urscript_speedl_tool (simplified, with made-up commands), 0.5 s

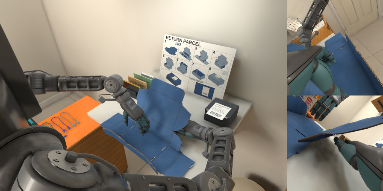R 137 720 654, -23 88 41, -61 -46 65, 29, tips 56 104 74, 27 143 97, 4 153 102, -18 145 98. L -89 646 654, -1 100 0, -79 -1 62, 82, tips 15 2 124, 21 -95 125, 4 -95 125, -13 -96 122. Base. Camera 1525, -4 58 81, 100 8 0

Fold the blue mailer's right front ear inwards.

right: speedl(in_tool([-0.016, -0.197, -0.116, 0.06, -0.21, 0.42]), a=5)
right: rq_move(176)
right: set_thumb([0.000, 0.000, 0.000])
right: set_index([0.000, 0.000, 0.000])
right: set_middle([0.000, 0.000, 0.000])
right: set_ring([0.000, 0.000, 0.000])
left: speedl(in_tool([-0.005, 0.002, 0.099, -0.02, 0.01, 0.16]), a=5)
left: rq_move(36)
left: set_thumb([0.000, 0.000, 0.000])
left: set_index([0.000, 0.000, 0.000])
left: set_middle([0.000, 0.000, 0.000])
left: set_ring([0.000, 0.000, 0.000])
set_base([0.000, 0.000, 0.000])
